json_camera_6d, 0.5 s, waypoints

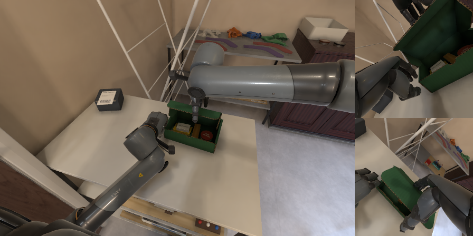R 69 -27 582, -3 86 50, 16 -49 86, 96, tips 17 -13 122, 29 106 123, 6 107 125, -18 107 121. L -65 44 651, 0 35 94, -22 91 -35, 24, tips 17 -26 123, 25 -67 125, 6 -67 125, -14 -68 121. Base. Head 17 45. Camera 1384, 0 -71 -70
{"right": {"position": [0.069, -0.027, 0.582], "rotation": [-0.987, -0.109, 0.120, 0.159, -0.492, 0.856], "gripper": 0.096, "thumb": [0.017, -0.013, 0.122], "index": [0.029, 0.106, 0.123], "middle": [0.006, 0.107, 0.125], "ring": [-0.018, 0.107, 0.121]}, "left": {"position": [-0.065, 0.044, 0.651], "rotation": [0.977, 0.203, -0.072, -0.215, 0.913, -0.346], "gripper": 0.024, "thumb": [0.017, -0.026, 0.123], "index": [0.025, -0.067, 0.125], "middle": [0.006, -0.067, 0.125], "ring": [-0.014, -0.068, 0.121]}, "base": [0.000, 0.000, 0.000], "head": [0.299, 0.782]}

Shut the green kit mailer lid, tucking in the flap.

{"right": {"position": [0.069, -0.027, 0.583], "rotation": [-0.987, -0.108, 0.121, 0.159, -0.489, 0.858], "gripper": 0.096, "thumb": [0.017, -0.013, 0.122], "index": [0.029, 0.105, 0.123], "middle": [0.006, 0.107, 0.125], "ring": [-0.018, 0.107, 0.121]}, "left": {"position": [-0.102, 0.006, 0.687], "rotation": [0.957, 0.090, -0.276, -0.223, 0.836, -0.501], "gripper": 0.025, "thumb": [0.017, -0.026, 0.123], "index": [0.025, -0.067, 0.125], "middle": [0.006, -0.067, 0.125], "ring": [-0.015, -0.068, 0.121]}, "base": [0.000, 0.000, 0.000], "head": [0.299, 0.782]}
